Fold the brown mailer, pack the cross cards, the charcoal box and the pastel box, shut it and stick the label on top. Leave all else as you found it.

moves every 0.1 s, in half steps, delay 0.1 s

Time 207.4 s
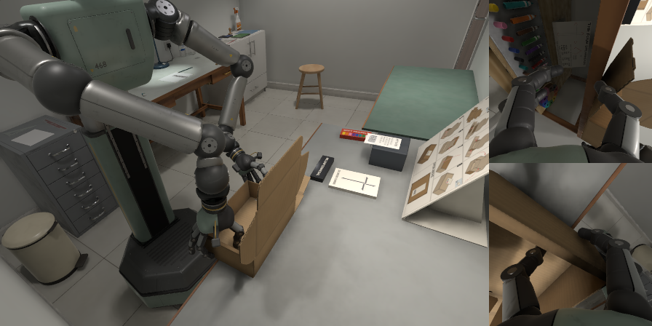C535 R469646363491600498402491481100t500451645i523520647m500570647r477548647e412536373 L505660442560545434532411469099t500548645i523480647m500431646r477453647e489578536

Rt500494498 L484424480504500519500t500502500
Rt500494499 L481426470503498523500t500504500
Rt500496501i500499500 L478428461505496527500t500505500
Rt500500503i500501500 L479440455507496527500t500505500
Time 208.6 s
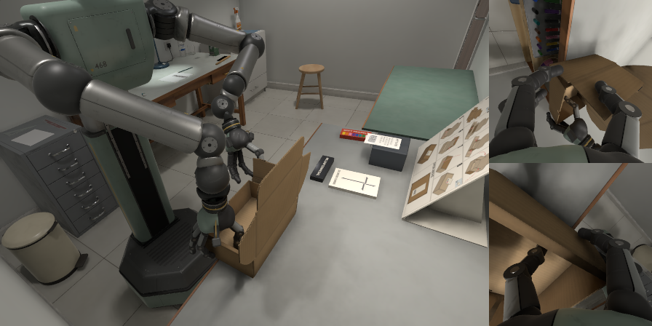C535 R469645363492600498402491481099t500452647i523520647m500570647r477548647e412536373 L495630420535576446575442467099t500549645i523480647m500431646r477453647e501558532

Rt500494495i500498500 L511494459522502502500t500496499
Rt500494497i500500501 L504496464526512501500t500502500
Rt500496500i500501500 L499500474526518501500t500507501
Rt500501504 L498502480526522501500t500511501e503470434
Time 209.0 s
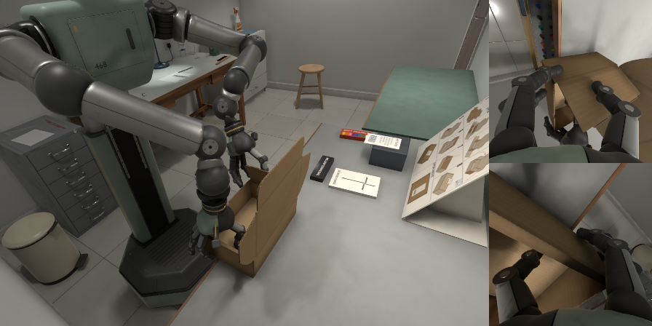C535 R469646363490600498402490481103t500448641i523519647m500570647r477548647e412536373 L497629412531585458573450453096t500545644i523480647m500431646r477453647e502556512

Rt500509505 L498504484526524503500t500511500e501466436
Rt500509505 L500508484528522505500t500511500
Rt500510505 L500514484529518507500t500508500
Rt500511504 L500518486531514510500t500502500e486480428
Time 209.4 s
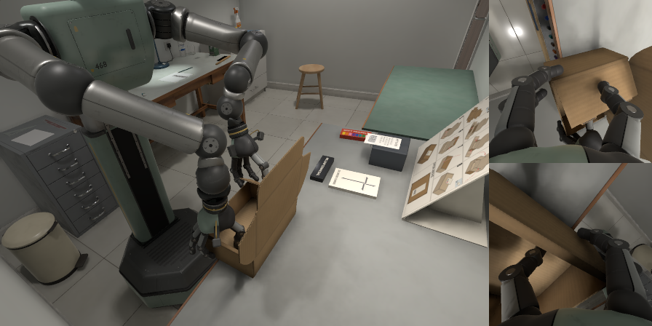C535 R469646363491600498402491482100t500452645i523520647m500570647r477548647e412536373 L497630410524592469566461436106t500556645i523480647m500431646r477453647e503551503

Rt500507504 L499516490521508508500t500494501e488480444
Rt500504502i500498499 L498508496509502505500t500487500
Rt500500499i500497499 L498506500t500481499
Rt500497497i500496499 Lt500478498
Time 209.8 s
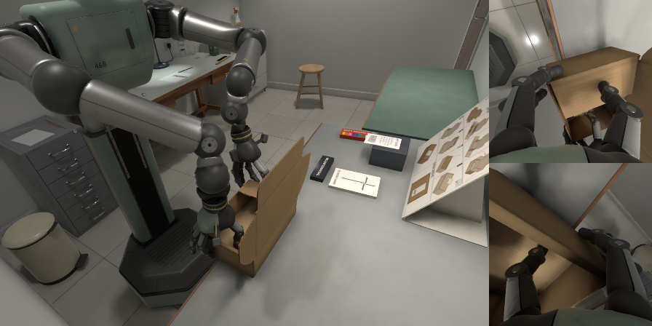C535 R470645363492600498402492481098t500453648i523520647m500570647r477548647e412536373 L497631409519596478564471429104t500553645i523480647m500431646r477453647e501548494

Rt500495494 Lt500479497
Lt500486498
Lt500497501
Rt500501503i500502501 L498504502t500509503
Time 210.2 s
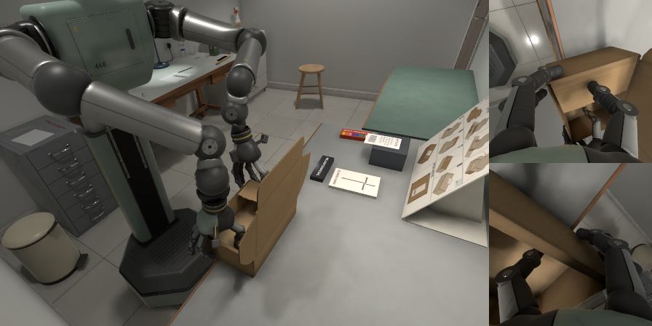C535 R469646363491600498402491481102t500449642i523518646m500570647r477548647e412536373 L497631408519596478564471429087t500536643i523480647m500431646r477453647e501548493

Rt500507506i500504501 Lt500514502
Ri500503501 Lt500520500
Rt500507505i500501500 Lt500523497
Rt500507505 Lt500523496
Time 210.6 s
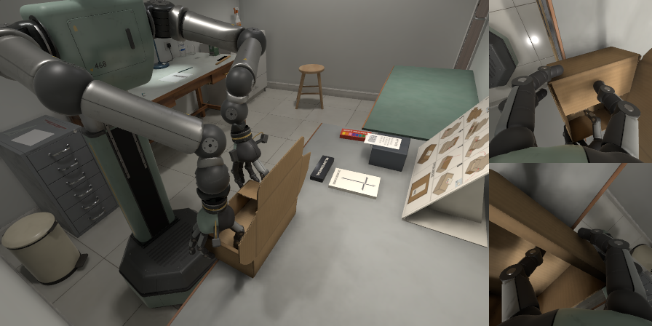C535 R469646363491600498402491481100t500452646i523520647m500570647r477548647e412536373 L497631409519596479564472429101t500550645i523480647m500431646r477453647e501548493

Rt500505503 Lt500516496
Rt500503501i500499499 Lt500503499
Rt500500497i500498499 Lt500486502
Rt500498494i500497499 Lt500474503
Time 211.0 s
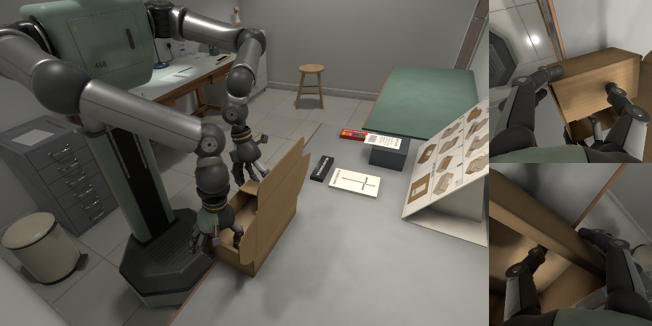C535 R470645363492600498402492481099t500453648i523520647m500570647r477548647e412536373 L497632409519596479564472429116t500566642i523480647m500431646r477453647e501548493

Rt500497493i500496499 L498502500500494500500t500471501
Rt500496493 L498504504500484498500t500471499e499488488
Rt500497497i500498500 L497506508500478498500t500474498
Rt500498502i500500501 L499506508498476498500t500482499
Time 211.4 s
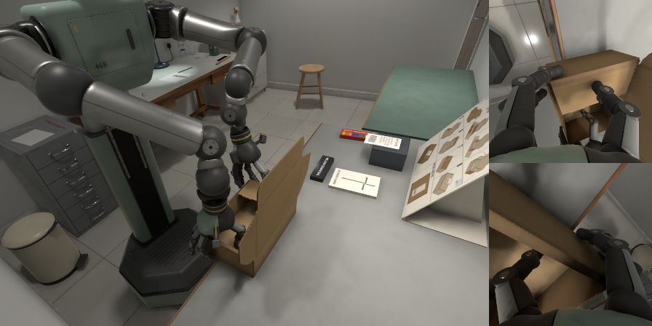C535 R469647363490600498402490481103t500449640i523517646m500570647r477548647e412536373 L498632409521595479569470434092t500541644i523480647m500431646r477453647e501547492

Rt500509505i500503501 L497508510498476498500t500495502e497496490
Rt500508506 L495510507500478500500t500511503e496484479
Rt500508505i500502500 L493510505502478502500t500520501e495482475
Rt500509505 L495512506504476502500t500526498i500496500e493482473
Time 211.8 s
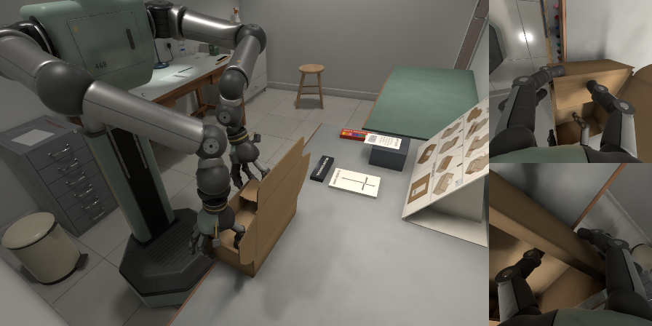C535 R469646363490600498402490481101t500451643i523520647m500570647r477548647e413536374 L497632410527595481578467447088t500538646i523483646m500431646r477453647e501544490

Rt500510505 L498514504504476502500t500526497i500494501e491484471
Rt500510504 L498516502502478502500t500524495i500492501e493490477
Rt500507503i500499500 L498518502502486502500e494494483
Rt500503501i500498499 L500520500e495500489
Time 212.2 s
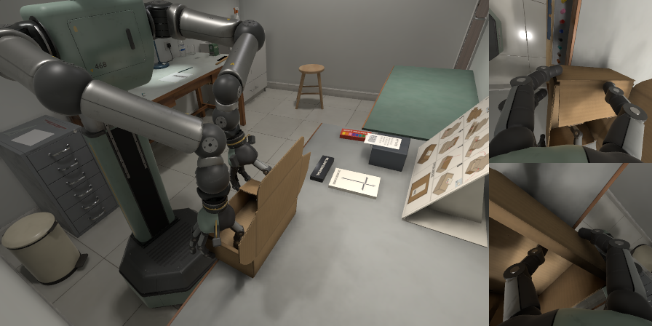C535 R470645364492600498402491481098t500453647i523521647m500570647r477548647e412536373 L497634411529595486586468459117t500566642i523478647m500431646r477453647e500541486

Rt500500499i500496499 L502518498502500502500t500473503i500505500e497500494
Rt500497496i500495499 L502514498502506502500t500469504
Rt500495494 L502512498502512502500t500470504i500505499
Rt500496493 L498516502504516504500
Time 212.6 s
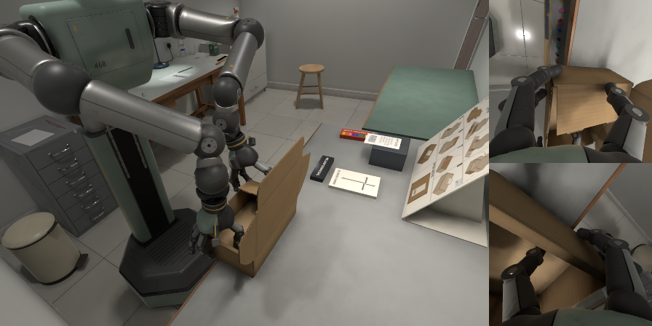C535 R469646363491600498402491481101t500450645i523518646m500570647r477548647e412536373 L498635410530594485584466458114t500564642i523480647m500431646r477453647e499540484

L494512501505518507500
L492504501505518509500i500499500
L490498499507522511500
L493492495509530513500
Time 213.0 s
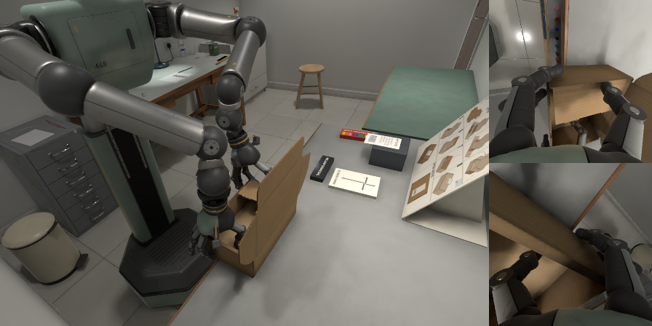C535 R469647363490599498402489481103t500448639i523517646m500570647r477548647e413537374 L499634410528594482579467449108t500557644i523481646m500431646r477452647e501538487

L495492493512536515500
L499496494513536514500
Rt500505507i500505501 L499504494513536514500
Ri500508501 L501510494515536514500
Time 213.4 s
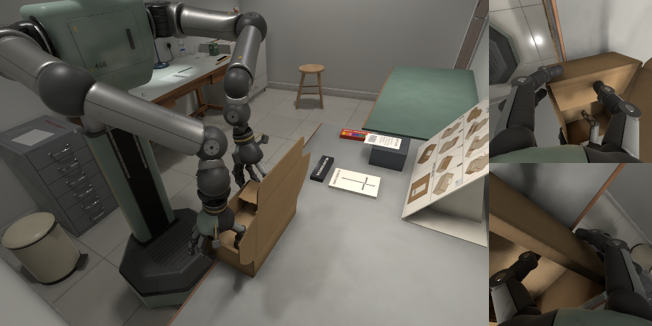C535 R469647363489599498402489481104t500448639i523517646m500570647r477548647e413537374 L498632408515598484564478427095t500545645i523480646m500431646r477452647e501535487

Rt500505506i500506501 L501520494517532514500
Rt500506506i500501500 L501532494521528514500
Rt500507505i500498500 L500538496525514513500
Rt500507505 L502538498529494509500e445514413
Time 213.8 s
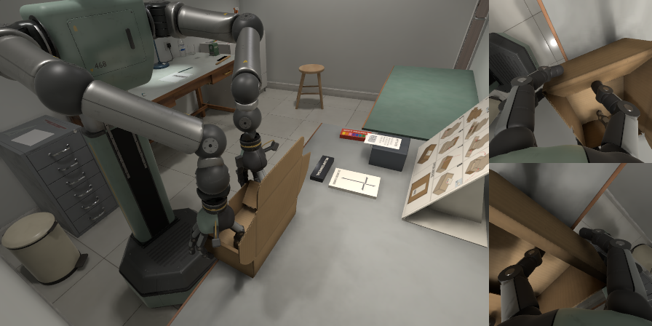C535 R469646363491600498402491481101t500451645i523522647m500570647r477548647e412536374 L498636407504600493551492414094t500543645i523480646m500431646r477452647e498536481

Rt500505504 L504526502523478507500e452504426
Rt500503502i500499500 L505506509516470504500
Rt500501499 L507498511508474501500
Rt500499495 L505500509
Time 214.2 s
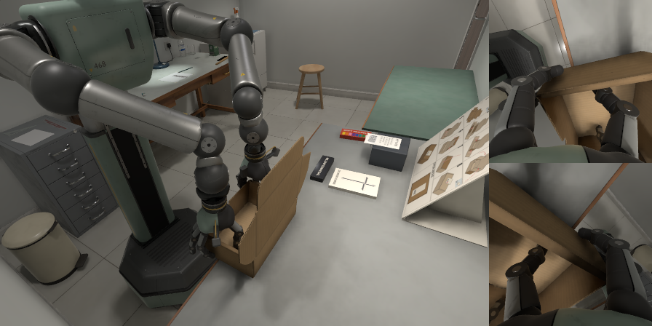C535 R469645363492600498402492481099t500453648i523520647m500570647r477548647e412535373 L498640408499600507563506423093t500542645i523480646m500431646r477452647e490537469

Rt500496494
Rt500497493
Rt500497494 Lt500493500i500502500
Rt500499499 Lt500497500i500514495
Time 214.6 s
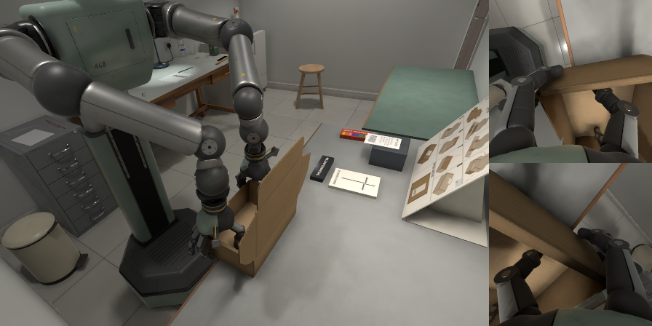C535 R469647363491600498402491481103t500449641i523520647m500570647r477548647e412536373 L498640408499600508565506424093t500542645i523480646m500431646r477452647e490537468

Rt500503504 Lt500496500i500514495
Rt500508506 Lt500483500i500514494
Rt500508506 Lt500486502i500513493
Rt500509505 Li500513493
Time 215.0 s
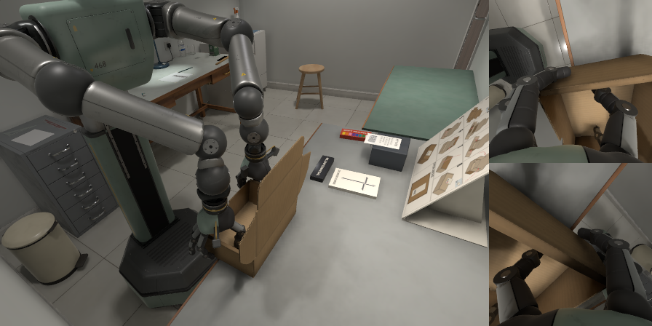C535 R469646364490600498402490481102t500449642i523520647m500570647r477548647e412536374 L499640408499600507565506424090t500540646i523492642m500431646r477452647e490537468

Rt500509505 Li500513493
Rt500510505 Li500513493
Rt500509504 L503504508504496500500
Rt500506502
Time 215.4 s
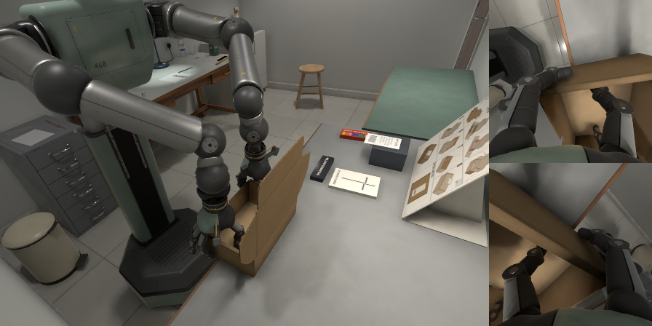C535 R470645364492600498402491481099t500452647i523520647m500570647r477548647e412536373 L499640408500600506565505424090t500539648i523494642m500431646r477452647e491537469

Rt500503499i500499499
Rt500501496i500498499
Rt500498494
Rt500497493
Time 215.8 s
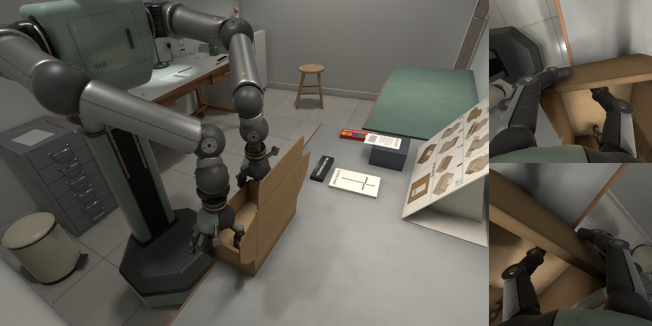C535 R469646364491600498402491481101t500451644i523519646m500570647r477548647e412536373 L499640408500600507565505424089t500539648i523494642m500431646r477452647e490537469

Ri500499500 L503502508
Rt500500499i500501500 L503500508504492498500
Rt500505504 L503498508502490498500e497492494
Rt500509505 L503496510502490498500e498490496
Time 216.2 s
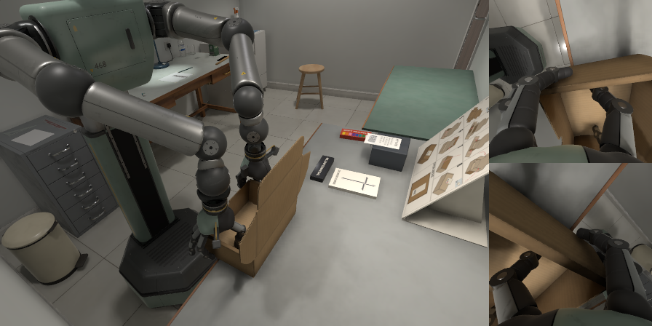C535 R469647364490599498402490481103t500448639i523519646m500570647r477548647e412537374 L499640407500600507566505425089t500539648i523494642m500431646r477452647e491536469

Rt500509505 L503496508502488498500e497492494
Rt500509505 L505496507502488496500
Rt500510505 L507494507
Rt500510504 Lt500491499
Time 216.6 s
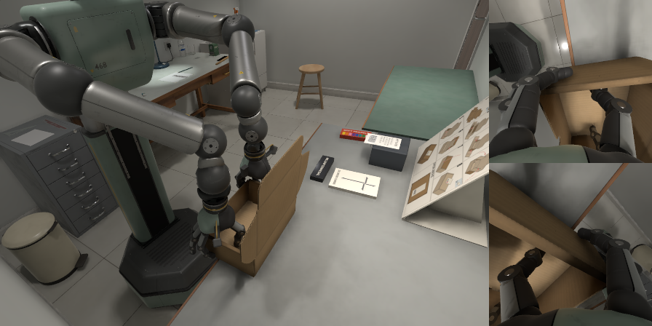C535 R469646364491600498402491481100t500452644i523520646m500570647r477548647e412536373 L498639408500600506569504428088t500537648i523495641m500431646r477452647e491534469

Rt500509504i500499501 Li500509495
Rt500506503i500498501 Lt500492499i500506496
Rt500502501i500497500
Rt500499498i500496499
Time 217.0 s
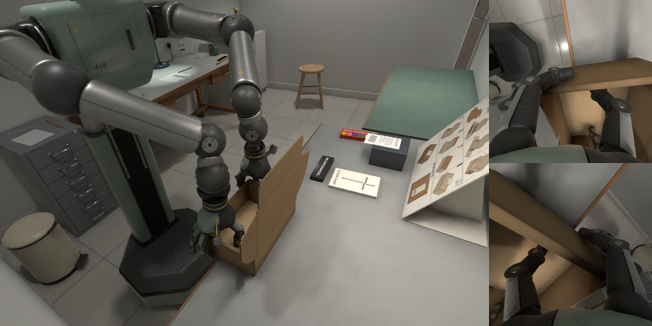C535 R470645364492600498402492480098t500453648i523521648m500570647r477548647e412536373 L499639408500600507570504428087t500537648i523497640m500431646r477452647e491534469

Rt500497496i500495498 L504496504500492498500
Rt500496494i500496498 L504496504500486498500
L506496505502482498500
L506496505502482498500
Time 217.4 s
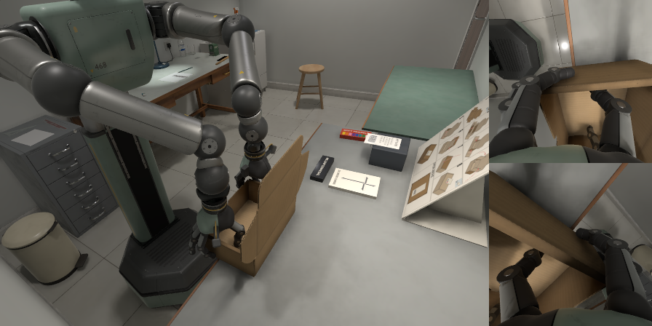C535 R469646364491600499402491480102t500449643i523517646m500570647r477548647e412536373 L499639408500600506573504432087t500536648i523497640m500431646r477452647e491535469

L504496502500482498500
L504494502500482498500
L504494502502484498500
Lt500495499r500503499
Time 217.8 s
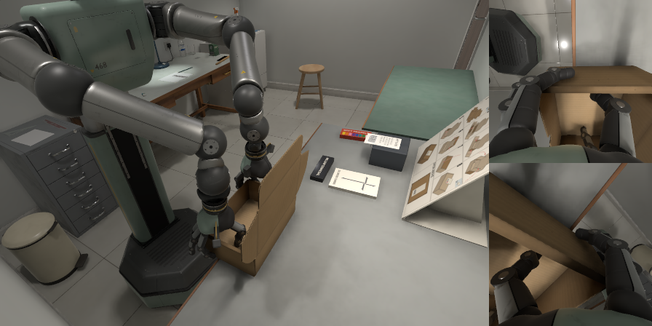C535 R469647364490599498402490480104t500448640i523516646m500570647r477548647e412536373 L499639408499600506580504440085t500534648i523497640m500431646r477451647e491535469

Li500505497r500504499
Li500504498r500506500
L504496502t500496500r500507500
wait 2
L504496502500492498500
L504496502500486498500
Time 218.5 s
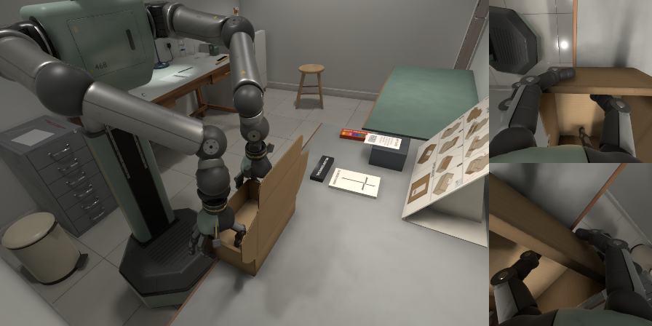C535 R469647364490599498402490480104t500448640i523516645m500570647r477548647e412536374 L499639408499600507581505441085t500535648i523498639m500431646r477452646e491535469

L504496500502482498500
L504496500502482498500r500502500
L504496498500484498500i500502499r500503501e495498493
L506498501t500497500r500505502
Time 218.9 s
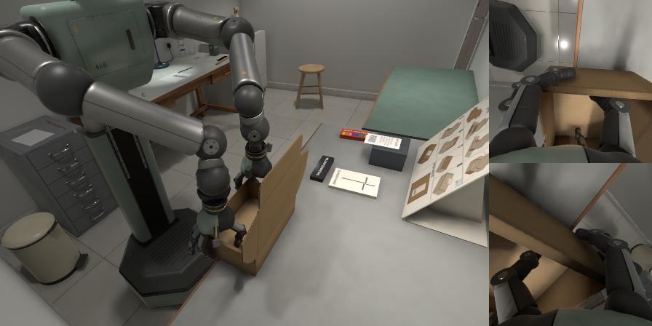C535 R469647364490599498402490481104t500447640i523516645m500570647r477548647e412536374 L499639408499600507585505447084t500534648i523498639m500431646r477450646e491536469

L506502501r500508502e493496489
L506508501t500499500r500512501
L506514501500492498500r500514500
Rt500506506i500506502 L504518500
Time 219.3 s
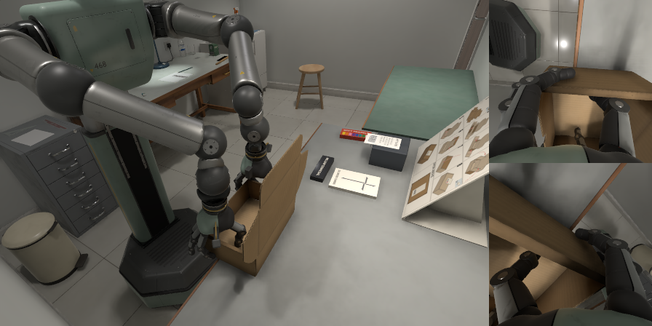C535 R468647364490599498402490481105t500446640i523516645m500570647r477548647e413537374 L499640408499600506585504447084t500533648i523498639m500431646r477451647e490535468

Rt500506506i500510503 L506522501502494498500
Rt500506506i500508502 L506528499
Rt500507505i500501500
Rt500509505i500496499 L504520500
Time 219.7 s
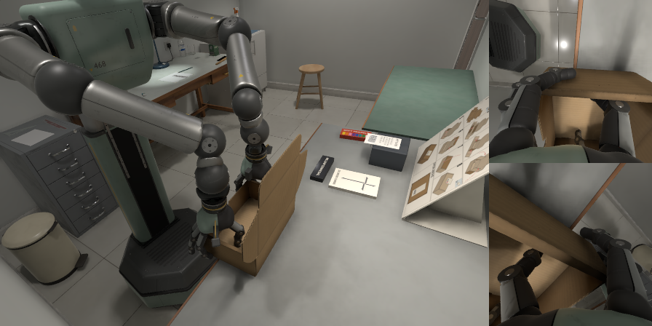C535 R469646364491600498402491481103t500448645i523524648m500570647r477548647e413536374 L499641408499600507584505447083t500532648i523499638m500431646r477451647e489536467

Rt500511504 Lr500503499
Rt500512502
Rt500511498 Lr500504498
Rt500508496 Lr500507499
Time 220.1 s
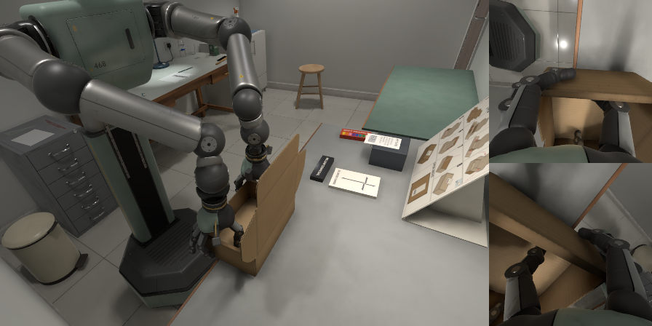C535 R470645364492600498402492481100t500451648i523521647m500570647r477548647e412536373 L499641408499600507585504447082t500532648i523498638m500431646r477450646e489536467

Rt500501495i500498499 Lr500510500
Rt500501494i500497499 L504518500r500512501
Ri500497498 L504522500
Rt500505499i500499500 L502526500
